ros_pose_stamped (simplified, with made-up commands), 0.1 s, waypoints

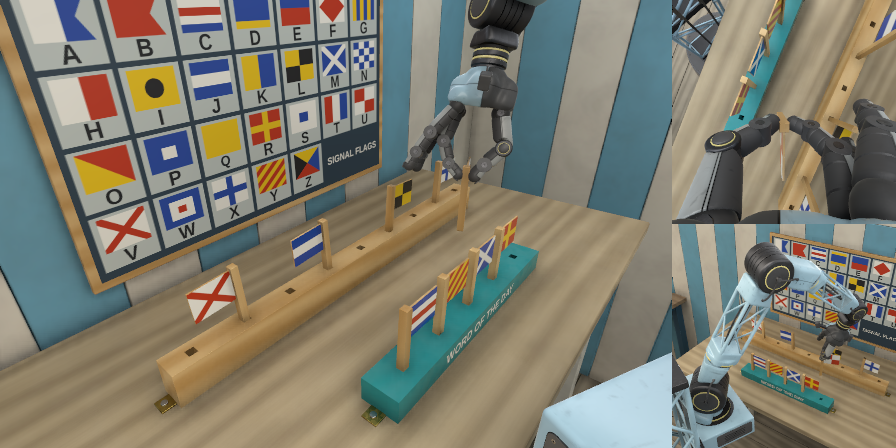R 587 1 211, -21 30 -93, 70 71 7, 6, tips 0 -17 175, 30 98 175, 0 13 178, -30 95 176. Base. Camera 8 474 476, 83 -31 -46, -37 -93 -4
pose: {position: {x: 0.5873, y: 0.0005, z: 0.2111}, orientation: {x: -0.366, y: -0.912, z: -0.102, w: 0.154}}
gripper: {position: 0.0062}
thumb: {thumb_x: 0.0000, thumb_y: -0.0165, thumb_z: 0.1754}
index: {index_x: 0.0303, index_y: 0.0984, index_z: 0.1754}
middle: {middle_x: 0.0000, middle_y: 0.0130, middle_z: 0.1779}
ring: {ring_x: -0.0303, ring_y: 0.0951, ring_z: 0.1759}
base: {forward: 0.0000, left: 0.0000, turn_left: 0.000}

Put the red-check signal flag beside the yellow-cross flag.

pose: {position: {x: 0.5857, y: -0.0541, z: 0.1960}, orientation: {x: -0.475, y: -0.861, z: -0.119, w: 0.136}}
gripper: {position: 0.0000}
thumb: {thumb_x: 0.0000, thumb_y: -0.0034, thumb_z: 0.1692}
index: {index_x: 0.0303, index_y: 0.0983, index_z: 0.1755}
middle: {middle_x: 0.0000, middle_y: -0.0083, middle_z: 0.1675}
ring: {ring_x: -0.0303, ring_y: 0.0949, ring_z: 0.1760}
base: {forward: -0.0008, left: 0.0000, turn_left: 0.000}
